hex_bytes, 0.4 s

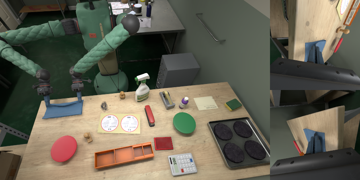R -633 841 472, 10 64 -76, -9 77 64, 2. L -408 840 505, 10 64 -76, 9 -77 -64, 3. Base. Camera 1771, 0 82 58, 100 0 0

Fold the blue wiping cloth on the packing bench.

8017FE7FB7F77FE802A4E7FE8008028078167F09CD800800800
